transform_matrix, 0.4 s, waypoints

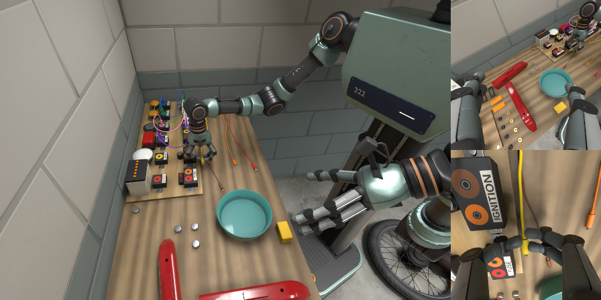R 510 -363 43, -3 11 -99, -94 35 6, 4, tips 0 -13 129, 12 6 131, -12 9 130. L 498 116 365, 56 -56 -61, -79 -57 -22, 126, tips 0 75 145, 12 -74 147, -12 -74 147. Base. Camera 763 257 710, -37 -64 -67, -88 48 2
right matrix: -0.353 -0.935 -0.025 0.510 -0.931 0.348 0.112 -0.363 -0.096 0.063 -0.993 0.043; gripper: 0.004; thumb: 0.000 -0.013 0.129; index: 0.012 0.006 0.131; middle: -0.012 0.009 0.130
left matrix: 0.226 -0.795 0.564 0.498 -0.607 -0.567 -0.556 0.116 0.762 -0.217 -0.611 0.365; gripper: 0.126; thumb: 0.000 0.075 0.145; index: 0.012 -0.074 0.147; middle: -0.012 -0.074 0.147
base: 0.000 0.000 0.000

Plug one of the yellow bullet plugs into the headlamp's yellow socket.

right matrix: -0.243 -0.957 0.161 0.505 -0.955 0.207 -0.212 -0.362 0.169 -0.205 -0.964 0.072; gripper: 0.000; thumb: 0.000 0.000 0.120; index: 0.012 -0.006 0.123; middle: -0.012 -0.002 0.124
left matrix: 0.226 -0.795 0.564 0.498 -0.607 -0.567 -0.557 0.115 0.762 -0.216 -0.610 0.365
